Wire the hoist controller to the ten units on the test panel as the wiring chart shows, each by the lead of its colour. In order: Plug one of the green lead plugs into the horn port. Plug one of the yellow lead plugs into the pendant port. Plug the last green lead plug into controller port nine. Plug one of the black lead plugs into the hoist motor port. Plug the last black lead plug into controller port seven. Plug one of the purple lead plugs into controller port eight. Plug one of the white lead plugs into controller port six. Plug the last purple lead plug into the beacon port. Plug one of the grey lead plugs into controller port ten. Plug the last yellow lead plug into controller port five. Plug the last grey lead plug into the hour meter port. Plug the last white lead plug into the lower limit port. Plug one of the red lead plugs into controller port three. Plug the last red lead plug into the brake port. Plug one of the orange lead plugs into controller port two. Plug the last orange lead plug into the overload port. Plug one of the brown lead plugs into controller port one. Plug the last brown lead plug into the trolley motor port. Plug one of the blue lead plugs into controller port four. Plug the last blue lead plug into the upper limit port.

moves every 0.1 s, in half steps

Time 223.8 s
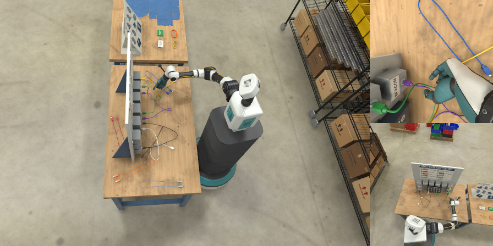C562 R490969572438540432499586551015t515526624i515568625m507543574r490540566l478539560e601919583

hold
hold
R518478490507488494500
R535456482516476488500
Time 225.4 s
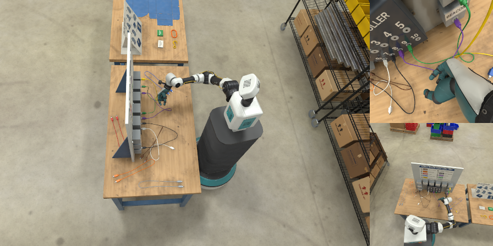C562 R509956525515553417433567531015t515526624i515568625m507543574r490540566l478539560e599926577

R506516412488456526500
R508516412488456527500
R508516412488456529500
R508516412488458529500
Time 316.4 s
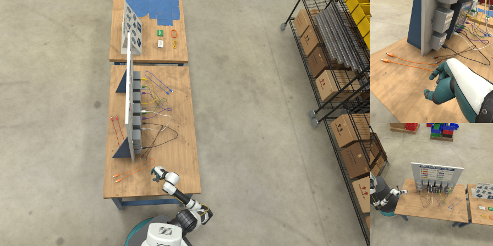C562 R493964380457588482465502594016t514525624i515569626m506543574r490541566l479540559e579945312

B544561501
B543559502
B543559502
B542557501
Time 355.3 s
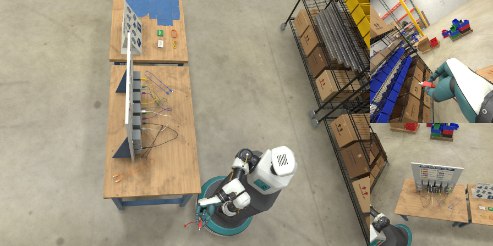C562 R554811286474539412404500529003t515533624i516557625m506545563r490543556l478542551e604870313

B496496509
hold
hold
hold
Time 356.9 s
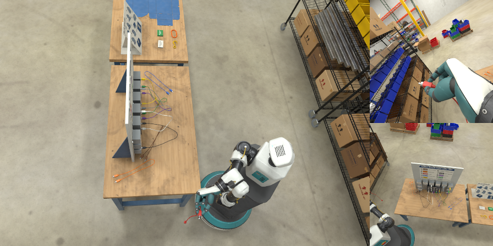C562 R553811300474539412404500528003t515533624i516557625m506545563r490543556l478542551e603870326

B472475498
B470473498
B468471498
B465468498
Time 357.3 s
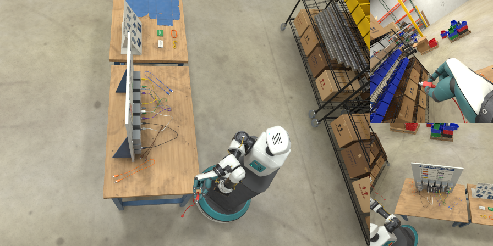C562 R551811316474539412404500529003t516533624i516557625m506545563r490543556l478542551e601870343

B463467498
B461465498
Rt502523491 B461465497
B460463497
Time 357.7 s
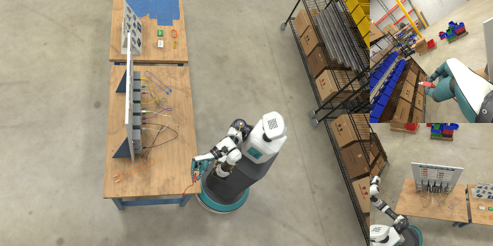C562 R549811342473539412404500529003t515533624i516557625m506545563r490543556l478542551e599870365

B460463497
B459463498
B459464498
R506496499 B460464498
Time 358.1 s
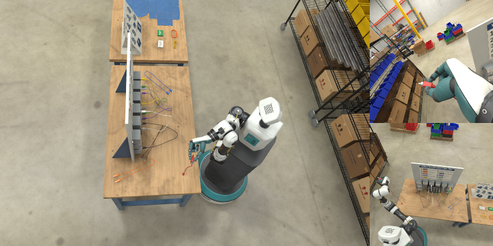C562 R546811366472539412405500530003t515533624i516557625m506545563r490543556l478542551e597870389

B460464497
B462465497
B463466498
B465468498
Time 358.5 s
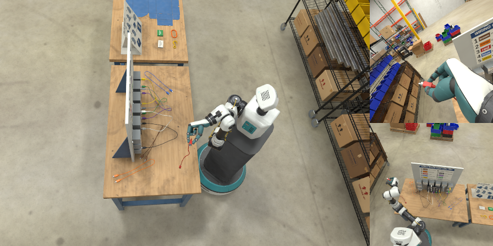C562 R544811389472539412405500531003t515533624i516557625m506545563r490543556l478542551e595870412

B467471498
B469472498
B472475498
B475477498
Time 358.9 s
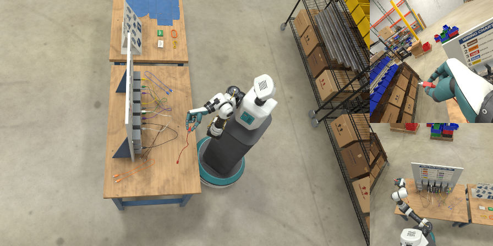C562 R543811406471539412405500531003t515533624i516557625m506545563r490543556l478542551e594870430

B478480499
B481483499
B484486499
B488489499
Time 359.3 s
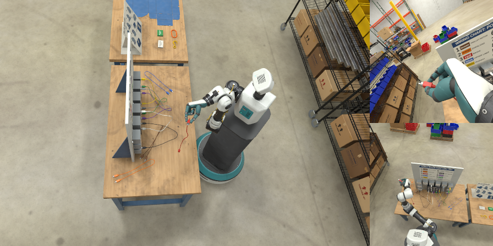C562 R542811417471539413405500532003t515533624i516557625m506545563r490543556l478542551e593870442

B492492499
B495496500
hold
hold
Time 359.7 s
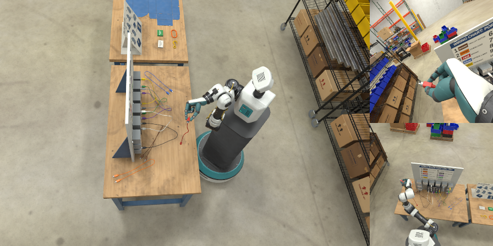C562 R542811419471539413405500532003t515533624i516557625m506545563r490543556l478542551e593870445

hold
hold
hold
hold
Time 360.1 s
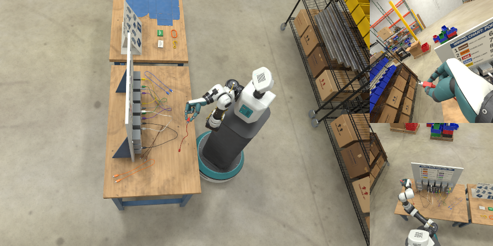C562 R542811419471539413405500532003t515533624i516557625m506545563r490543556l478542551e592870445

hold
hold
hold
hold
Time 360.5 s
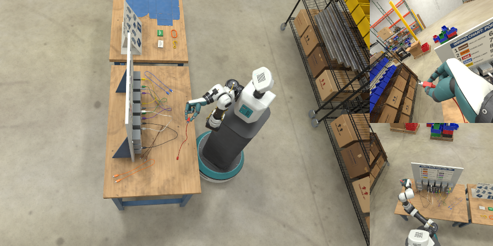C562 R542811419471539413405500532003t515533624i516557625m506545563r490543556l478542551e593870445

hold
hold
hold
hold
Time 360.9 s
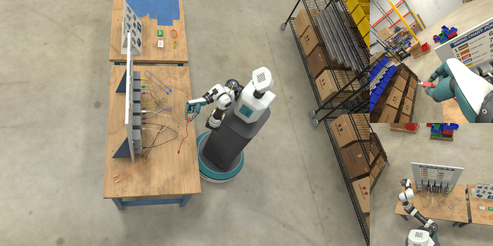C562 R542811419471539413405500532003t515533624i516557625m506545563r490543556l478542551e593870445

hold
hold
hold
hold
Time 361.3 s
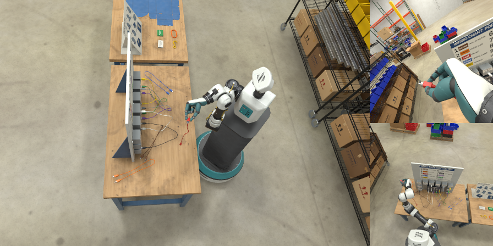C562 R542811419471539413405500532003t515533624i516557625m506545563r490543556l478542551e593870445

hold
hold
hold
hold
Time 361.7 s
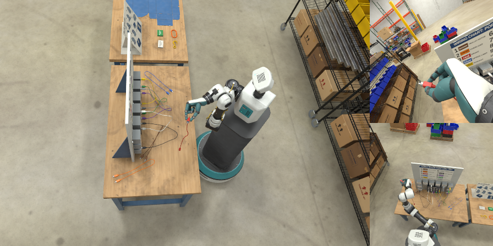C562 R542811419471539413405500532003t515533624i516557625m506545563r490543556l478542551e593870445

hold
hold
hold
hold
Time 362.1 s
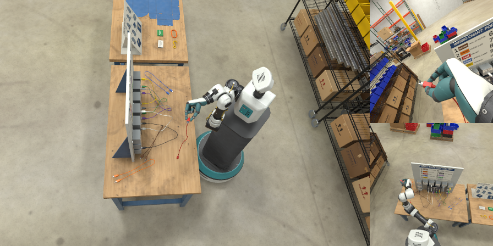C562 R542811419471539413405500532003t515533624i516557625m506545563r490543556l478542551e593870445

hold
hold
hold
hold
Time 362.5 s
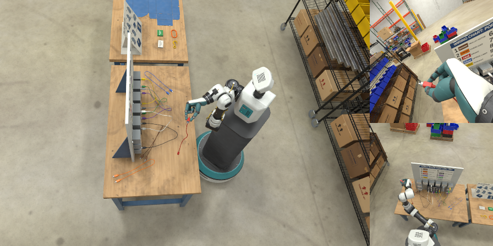C562 R542811419471539413405500532003t515533624i516557625m506545563r490543556l478542551e593870445

hold
hold
hold
hold
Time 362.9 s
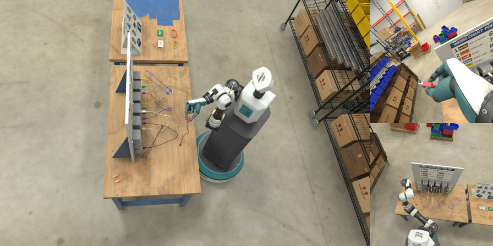C562 R542811419471539413405500532003t515533624i516557625m506545563r490543556l478542551e593870445

Rt504523491
hold
hold
hold
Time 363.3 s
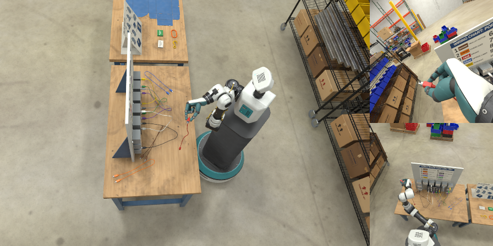C562 R542811419471539413405500532003t516533624i516557625m506545563r490543556l478542551e593870445

hold
hold
hold
hold
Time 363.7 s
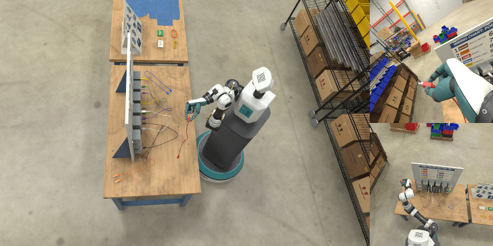C562 R542811419471539413405500532003t516533624i516557625m506545563r490543556l478542551e593870445

hold
hold
hold
hold
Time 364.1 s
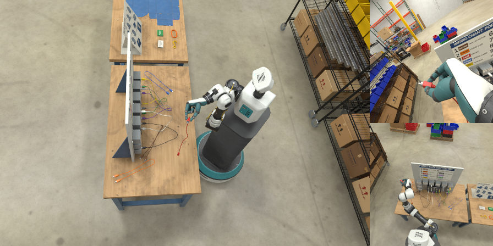C562 R542811419471539413405500532003t516533624i516557625m506545563r490543556l478542551e593870445

hold
hold
hold
hold
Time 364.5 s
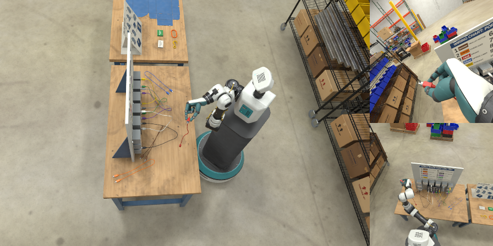C562 R542811419471539413405500532003t516533624i516557625m506545563r490543556l478542551e593870445

hold
hold
hold
hold
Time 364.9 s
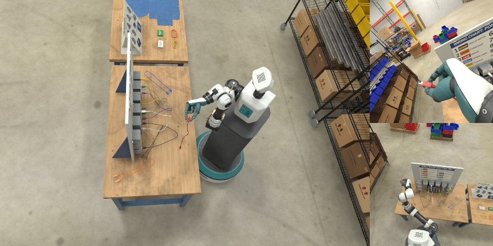C562 R542811419471539413405500532003t516533624i516557625m506545563r490543556l478542551e593870445

hold
hold
hold
hold
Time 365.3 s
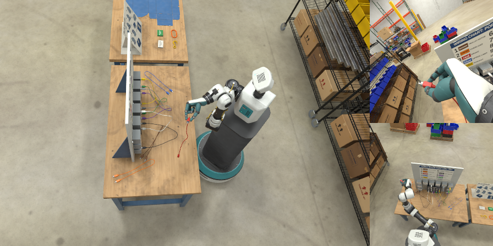C562 R542811419471539413405500532003t516533624i516557625m506545563r490543556l478542551e593870445

hold
hold
hold
hold
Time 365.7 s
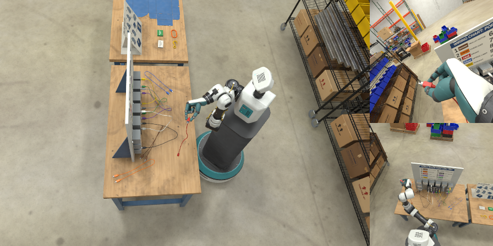C562 R542811419471539413405500532003t516533624i516557625m506545563r490543556l478542551e593870445

hold
hold
hold
hold
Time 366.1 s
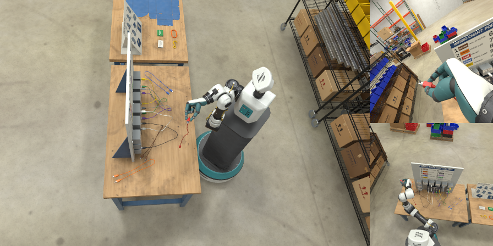C562 R542811419471539413405500532003t516533624i516557625m506545563r490543556l478542551e593870445

hold
hold
hold
hold
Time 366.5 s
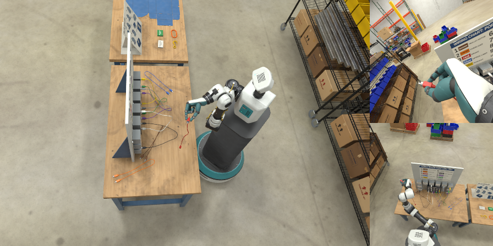C562 R542811419471539413405500532003t516533624i516557625m506545563r490543556l478542551e593870445

hold
hold
hold
hold
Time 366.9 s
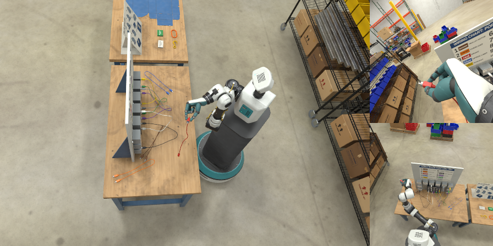C562 R542811419471539413405500532003t516533624i516557625m506545563r490543556l478542551e593870445

hold
hold
hold
hold
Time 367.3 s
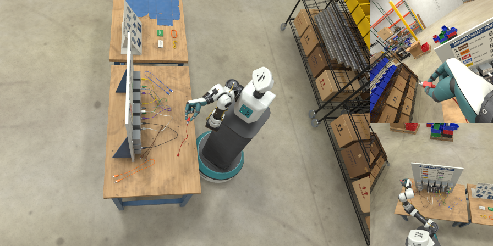C562 R542811419471539413405500532003t516533624i516557625m506545563r490543556l478542551e593870445

hold
hold
hold
hold
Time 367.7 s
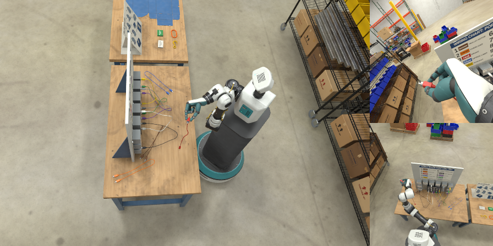C562 R542811419471539413405500532003t516533624i516557625m506545563r490543556l478542551e593870445

hold
hold
hold
hold
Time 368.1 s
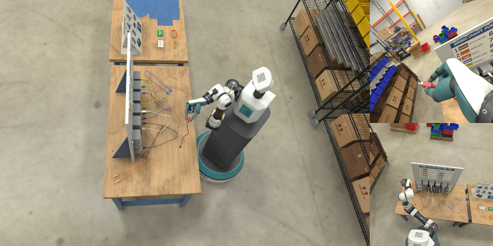C562 R542811419471539413405500532003t516533624i516557625m506545563r490543556l478542551e593870445

hold
hold
hold
hold
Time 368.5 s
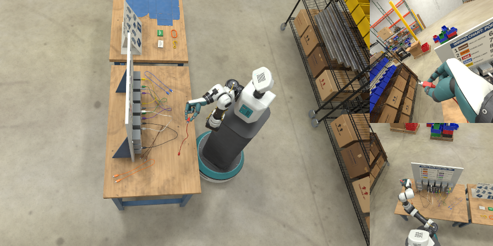C562 R542811419471539413405500532003t516533624i516557625m506545563r490543556l478542551e593870445

Rt502523491
hold
hold
hold
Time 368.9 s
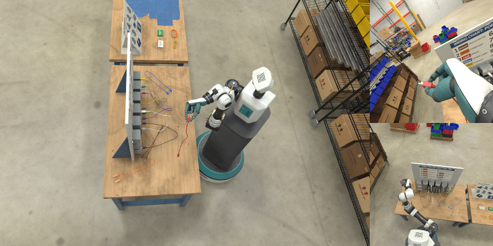C562 R542811419471539413405500532003t515533624i516557625m506545563r490543556l478542551e593870445

hold
hold
hold
hold
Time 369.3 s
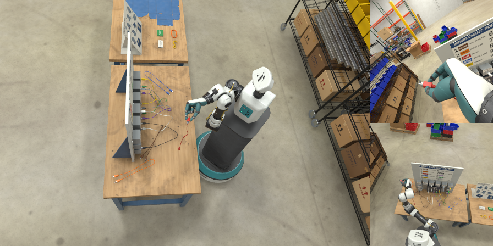C562 R542811419471539413405500532003t515533624i516557625m506545563r490543556l478542551e593870445

hold
hold
hold
hold
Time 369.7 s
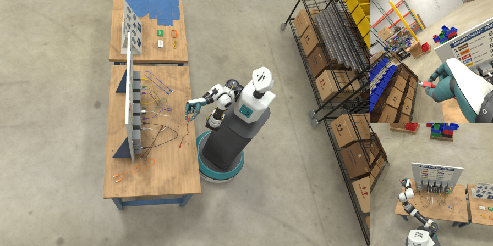C562 R542811419471539413405500532003t515533624i516557625m506545563r490543556l478542551e593870445

hold
hold
hold
hold
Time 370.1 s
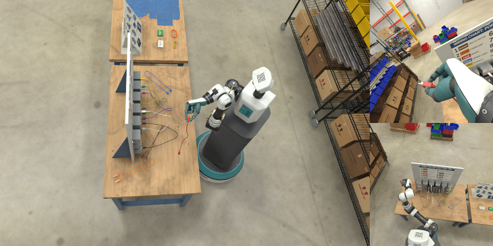C562 R542811419471539413405500532003t515533624i516557625m506545563r490543556l478542551e593870445

hold
hold
hold
hold
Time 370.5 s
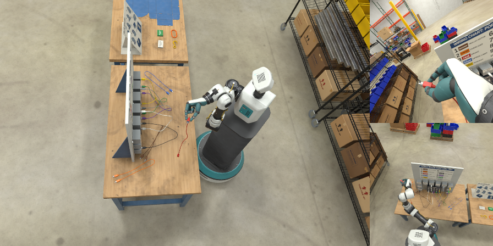C562 R542811419471539413405500532003t515533624i516557625m506545563r490543556l478542551e593870445

hold
hold
hold
hold
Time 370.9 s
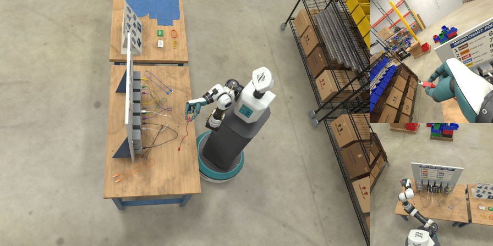C562 R542811419471539413405500532003t515533624i516557625m506545563r490543556l478542551e593870445

hold
hold
hold
hold
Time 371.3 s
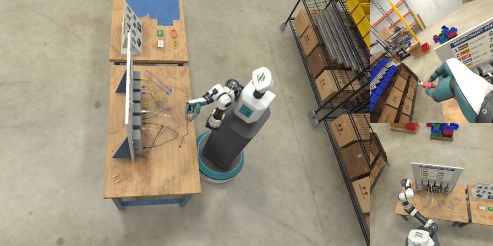C562 R542811419471539413405500532003t515533624i516557625m506545563r490543556l478542551e593870445

hold
hold
hold
hold
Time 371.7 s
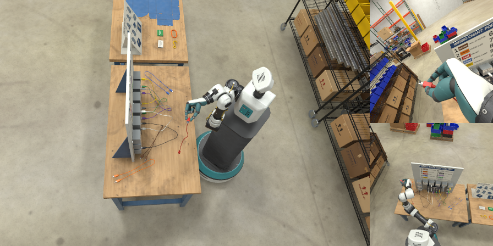C562 R542811419471539413405500532003t515533624i516557625m506545563r490543556l478542551e593870445

hold
hold
hold
hold
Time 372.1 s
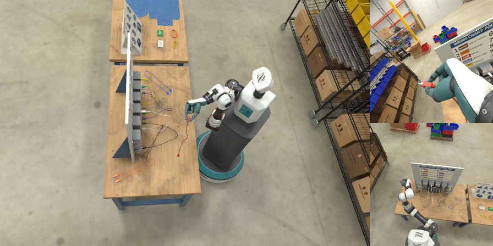C562 R542811419471539413405500532003t515533624i516557625m506545563r490543556l478542551e593870445

hold
hold
hold
hold
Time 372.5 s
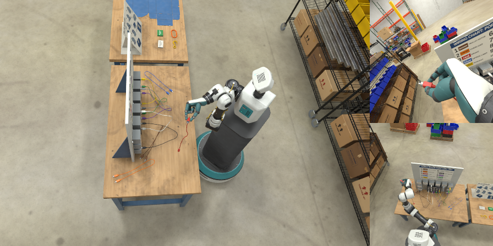C562 R542811419471539413405500532003t515533624i516557625m506545563r490543556l478542551e593870445

hold
hold
hold
hold
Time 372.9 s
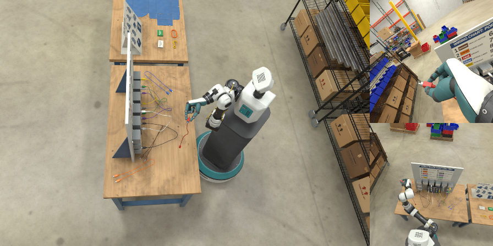C562 R542811419471539413405500532003t515533624i516557625m506545563r490543556l478542551e593870445

hold
hold
hold
hold
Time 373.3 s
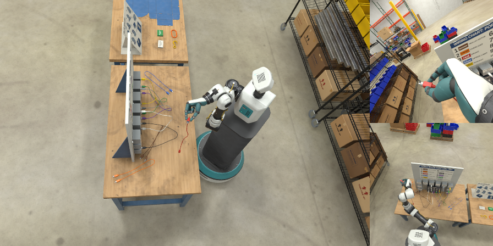C562 R542811419471539413405500532003t515533624i516557625m506545563r490543556l478542551e593870445

hold
hold
hold
hold
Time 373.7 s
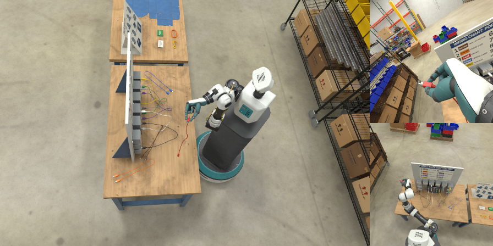C562 R542811419471539413405500532003t515533624i516557625m506545563r490543556l478542551e593870445

hold
hold
hold
hold
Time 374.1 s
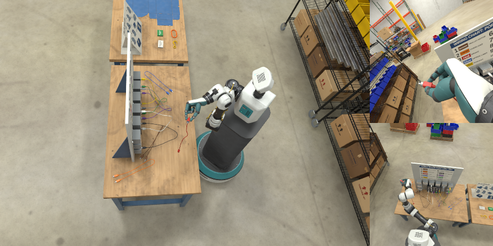C562 R542811419471539413405500532003t515533624i516557625m506545563r490543556l478542551e593870445

hold
hold
hold
hold
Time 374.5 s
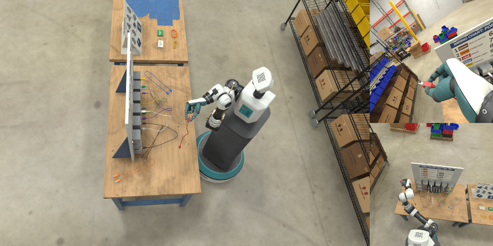C562 R542811419471539413405500532003t515533624i516557625m506545563r490543556l478542551e593870445

hold
hold
hold
Rt504523491
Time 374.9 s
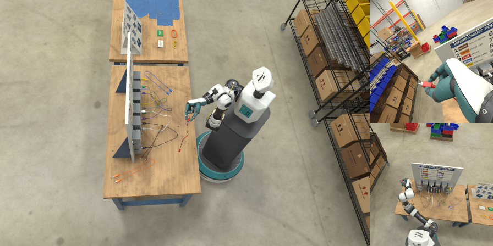C562 R542811419471539413405500532003t515533624i516557625m506545563r490543556l478542551e593870445

hold
hold
hold
hold
